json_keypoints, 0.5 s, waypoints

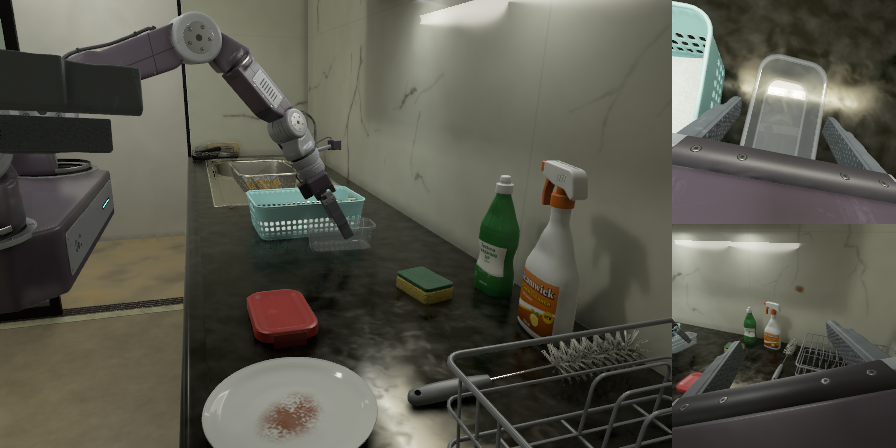R 248 -400 354, 96 27 -7, 28 -92 29, 110. L 623 285 56, 48 -3 -88, -7 -100 0, 110. Camera 302 -736 377, 28 92 -29, 96 -28 2
{"right": {"points": [132.8, -432.7, 362.6, 229.5, -340.3, 335.6, 266.3, -459.3, 372.9]}, "left": {"points": [565.9, 288.2, 161.5, 618.9, 219.9, 55.9, 627.6, 349.6, 56.4]}}

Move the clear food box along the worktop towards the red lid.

{"right": {"points": [132.6, -432.8, 362.5, 229.3, -340.4, 335.6, 266.0, -459.4, 372.9]}, "left": {"points": [565.4, 288.6, 161.9, 619.2, 229.2, 56.5, 626.6, 341.1, 56.9]}}
